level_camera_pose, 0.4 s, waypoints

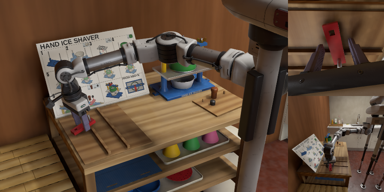R -244 710 1113, 14 99 9, -66 3 75, 52. Camera 740, -1 47 88, 100 2 0
R439678528514599509434503575052

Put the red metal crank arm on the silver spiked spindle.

R439678528514599509434503575012
